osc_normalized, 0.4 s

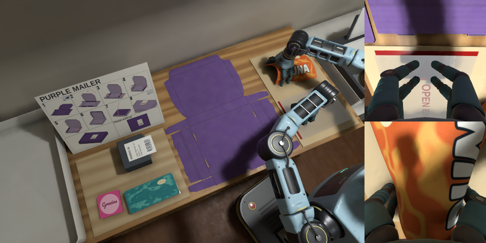R 605 -245 14, 1 1 -100, -98 21 0, 112, tips 18 -66 128, 19 69 128, -19 68 128, -19 -66 128. L 376 -158 21, 0 0 -100, 98 -21 0, 22, tips 19 19 130, 19 -19 131, -19 -19 131, -19 19 131. Base. Camera 310 518 1030, 31 -21 -93, -56 -83 0

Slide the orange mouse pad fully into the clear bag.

[-0.005, 0.001, 0.036, 0.000, 0.000, 0.000, -0.58, 0.000, -0.027, 0.009, 0.000, 0.079, 0.002, 0.000, 0.079, -0.004, 0.000, -0.084, -0.001, -0.002, 0.002, 0.001, 0.000, 0.000, 0.000, 0.60, 0.000, 0.000, 0.000, 0.000, 0.000, 0.000, 0.000, 0.000, 0.000, 0.000, 0.000, 0.000, 0.000, 0.000, 0.000]
